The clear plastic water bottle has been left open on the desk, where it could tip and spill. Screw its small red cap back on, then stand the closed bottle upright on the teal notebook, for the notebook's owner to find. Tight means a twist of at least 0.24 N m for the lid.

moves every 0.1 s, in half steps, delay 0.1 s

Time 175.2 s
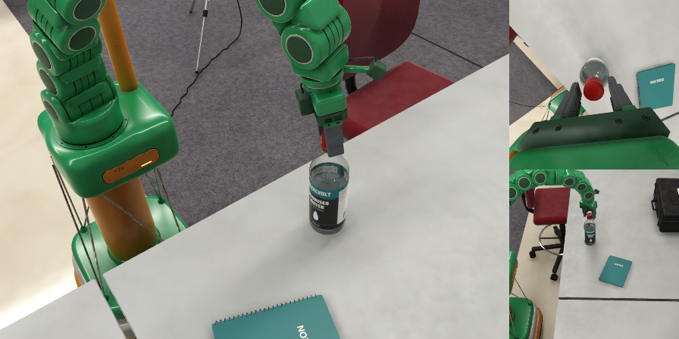C544 R525652421516599501512499401051e464558459

R506500501497546457500
R506502499492536459500
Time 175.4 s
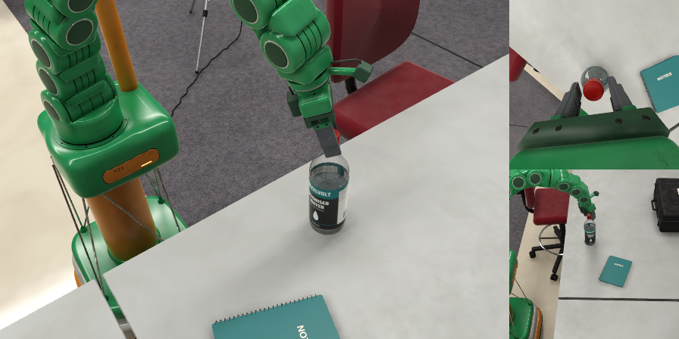C544 R525652421532595498493500400051e458555461

R506500499490524459500
R506502503490512459500
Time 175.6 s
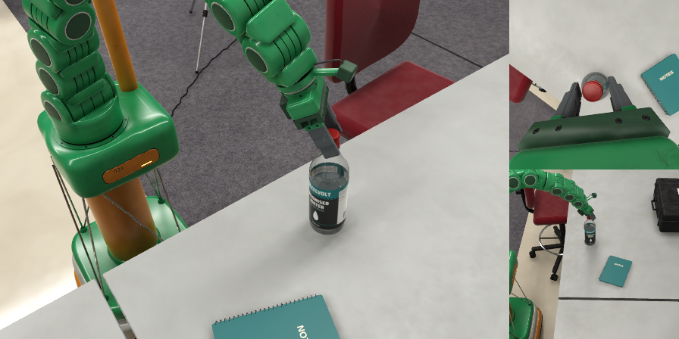C544 R526652421545589491480500402051e451554463

R506502503490504463496
R504500504491500471500
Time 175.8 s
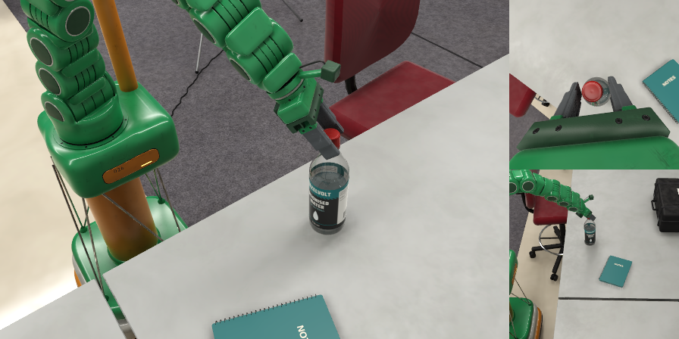C544 R527652420555582488477501403051e444554460

R504500502492500479460
R502504504495500489460
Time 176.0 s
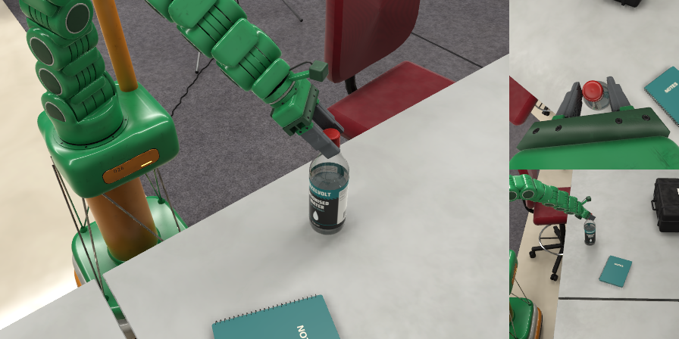C544 R527652420566573485477500403040e436556453

R500504504498500498466
hold
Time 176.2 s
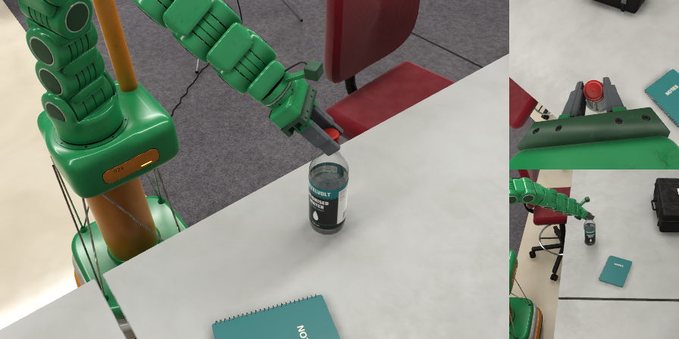C544 R527652421568571484477500403034e432558450

hold
hold
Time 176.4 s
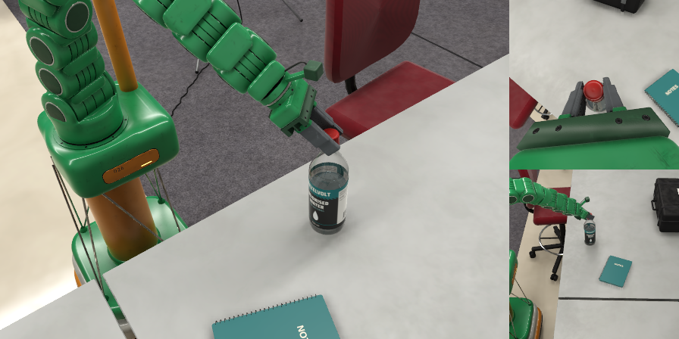C544 R527652421568571484477500403034e432558450

R500486496
R497466488500502500500
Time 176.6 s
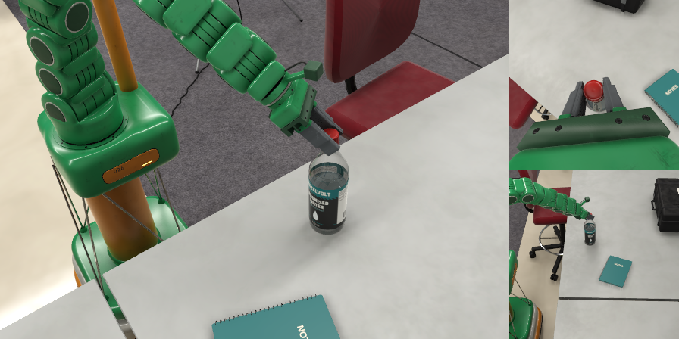C544 R527652421568572484477500403034e432558450

R489448473498506500500
R480442460498508500500
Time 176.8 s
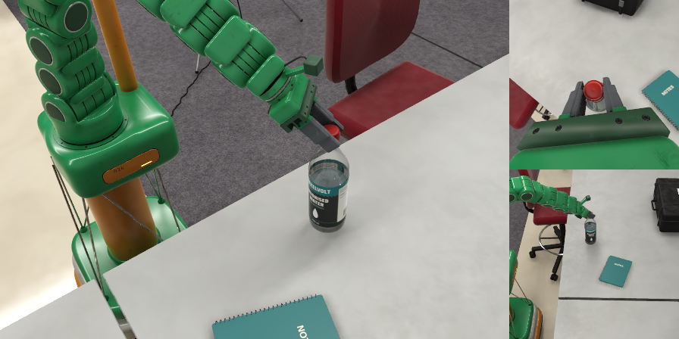C544 R527648419568572484476500403034e432555452

R472452439500512500500
R467466418498514500500
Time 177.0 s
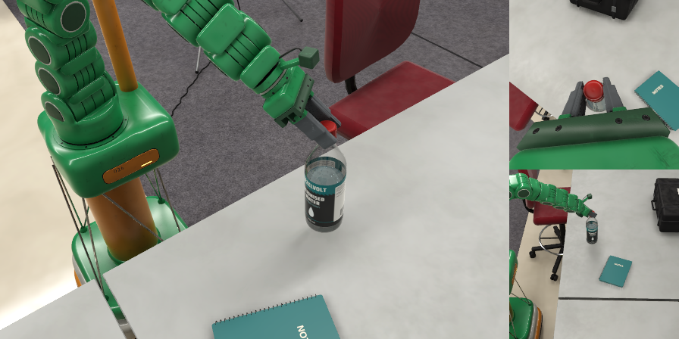C544 R525642414567572481473500404034e431552454

R464480410498516498500
R462490405498518498500
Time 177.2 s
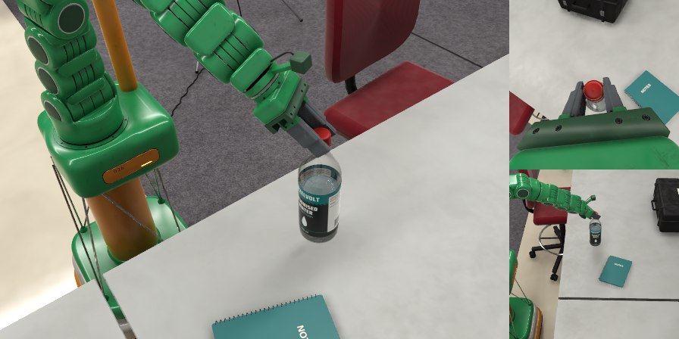C544 R521639405566572478468500405034e429550453

R460496407498518500500
R460498407498516502500
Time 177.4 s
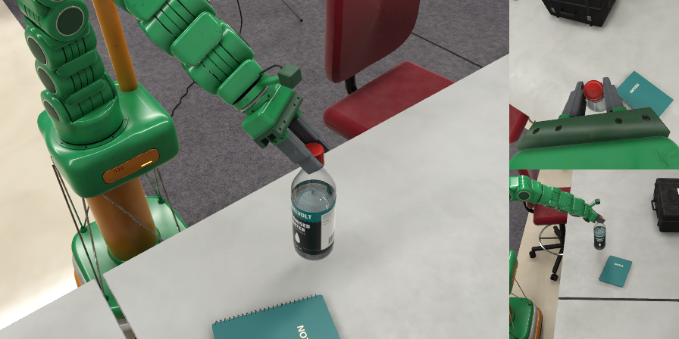C544 R516637391565571473461500408034e428551448

R460498407500516500500
R462496407500516498500
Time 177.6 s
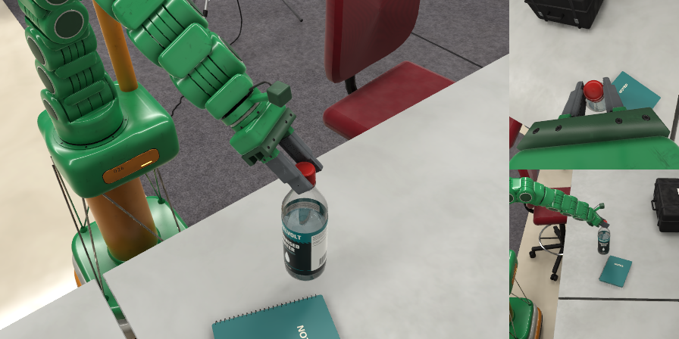C544 R512638381562572469455500411034e427551444

R462496409498516500500
R461500411498516500500
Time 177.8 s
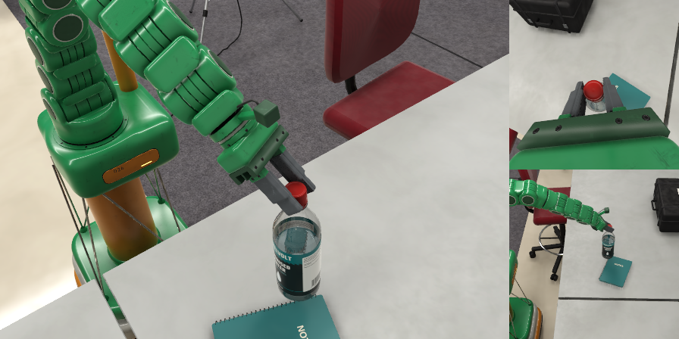C544 R508637370561572466450501413034e426552439

R466510420498512500500
R471518434498510500500
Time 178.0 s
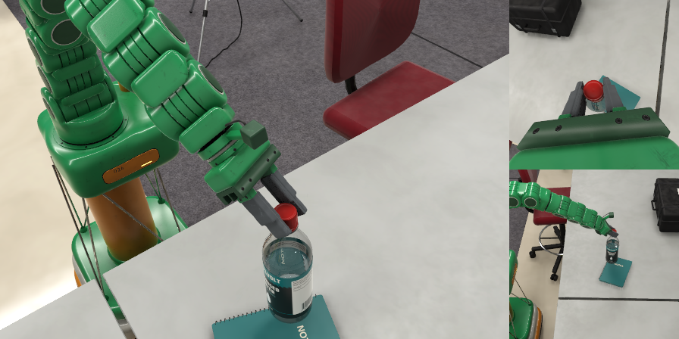C544 R504638360559572462445501416034e426554434

R480524458498508500500
R488526477
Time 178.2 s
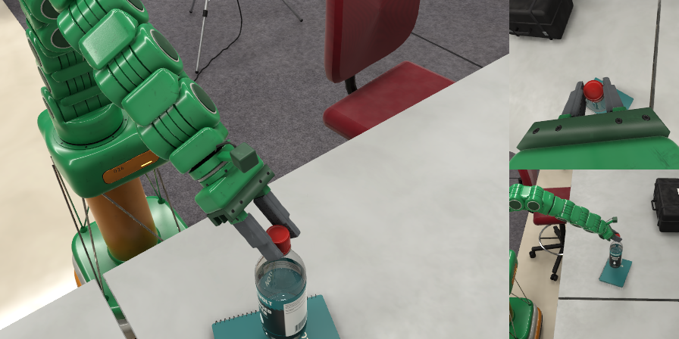C544 R502639354558572461443500418034e426556429

R495518491500502500500
hold
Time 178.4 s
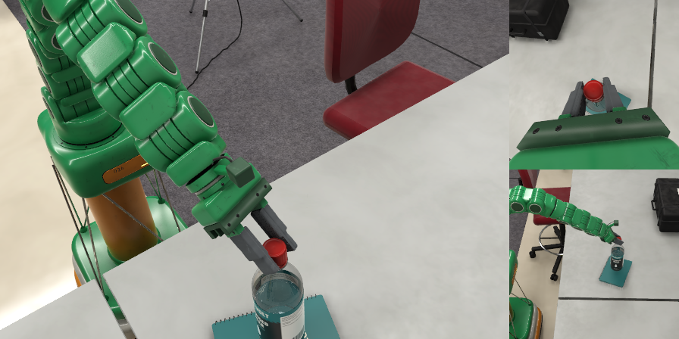C544 R500643350557571459442500419034e425558426

hold
hold
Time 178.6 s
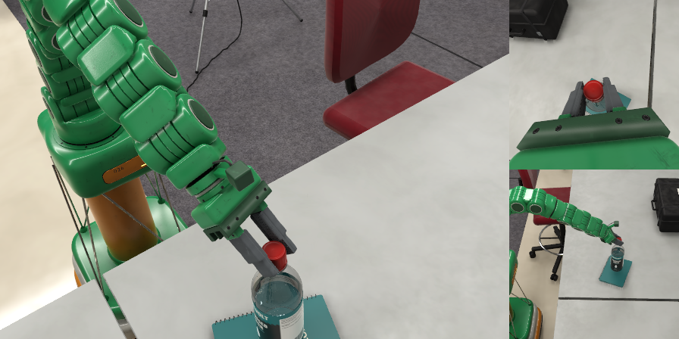C544 R500643350557571459441500419034e426558426

hold
hold
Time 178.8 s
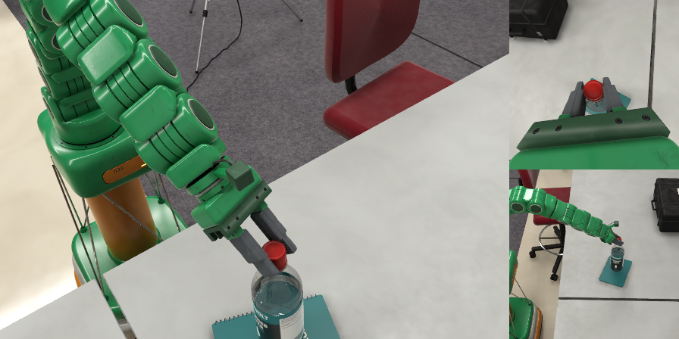C544 R500643350557571459441500419034e426558426

R501500506
hold
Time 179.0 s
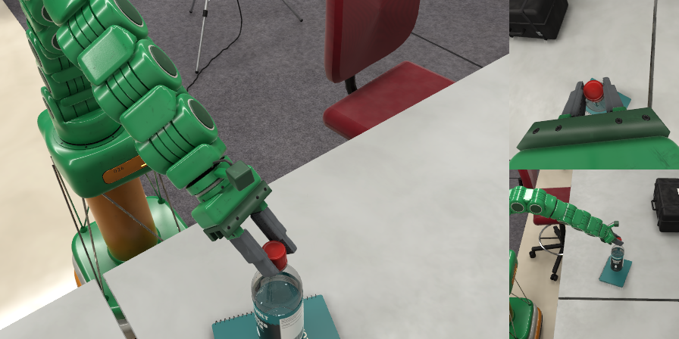C544 R500643350557572459441500419034e426558426

hold
hold
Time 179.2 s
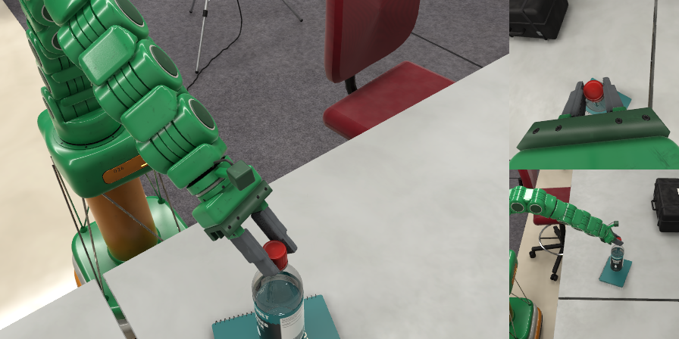C544 R500644351557572459441500419034e426558426

R500506502
R500514504
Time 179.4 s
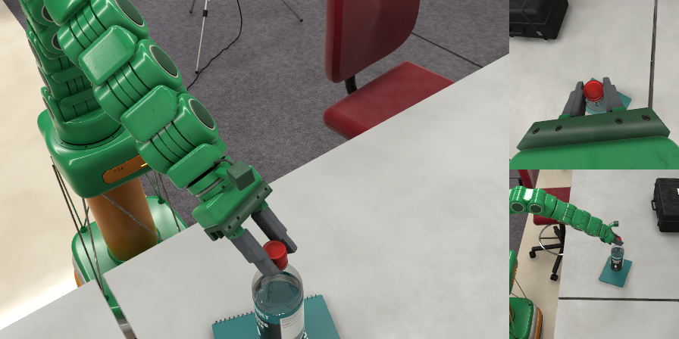C544 R500644350557571459441500419034e426558426

R500518504
R500516504
